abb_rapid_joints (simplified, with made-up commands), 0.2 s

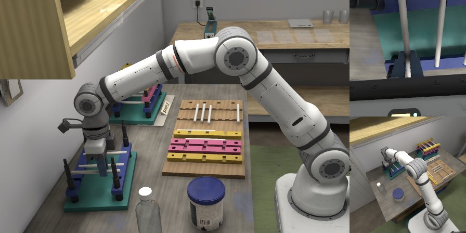R joints -8 34 79 0 67 1, 665 87 92, 1 0 -100, 13 -99 0, 8. Torso joints 276. Base. Camera 307 855 706, 16 -86 -49, -99 -15 -6
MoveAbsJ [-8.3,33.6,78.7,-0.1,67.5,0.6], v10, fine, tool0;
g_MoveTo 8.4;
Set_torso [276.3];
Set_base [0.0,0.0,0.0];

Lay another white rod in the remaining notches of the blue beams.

MoveAbsJ [-8.3,33.9,79.1,-0.1,66.7,0.7], v30, fine, tool0;
g_MoveTo 0.0;
Set_base [-0.1,0.0,0.0];
